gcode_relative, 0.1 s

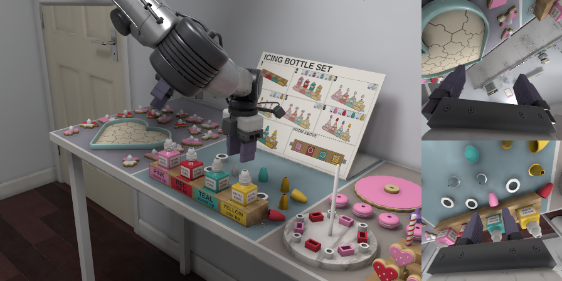R 373 -153 113, -2 -2 -100, 62 -78 0, 40. L 113 180 140, -50 -59 -64, 18 -79 59, 94. Base. Camera 363 -1196 570, -6 92 -38, 100 6 0

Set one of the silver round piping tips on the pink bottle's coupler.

T1 G91 G1 X-2.6 Y21.5 Z-12.0 A0.3 B-0.1 C0.0 S40.2
